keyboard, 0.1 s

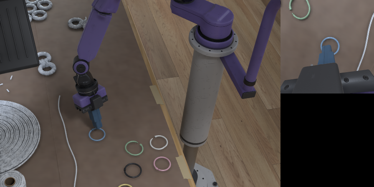R -83 1156 977, 22 94 -26, -77 0 -64, 0. Camera 1964, 3 72 70, 100 -5 0

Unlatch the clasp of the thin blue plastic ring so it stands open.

> a1 f2
